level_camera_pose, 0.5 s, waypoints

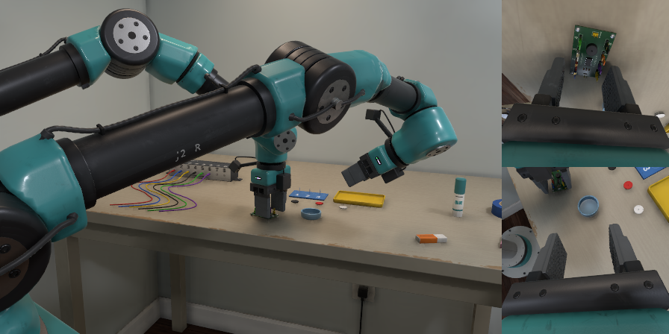R 240 267 1043, -62 58 53, 65 0 76, 56. L 50 372 1114, 0 100 1, 64 -1 77, 50. Camera 398, 0 23 97, 100 -1 0
R560567511438558553565500576056 L513593529500600501564499577050

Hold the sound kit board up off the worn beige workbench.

L513596529500600501565499576010
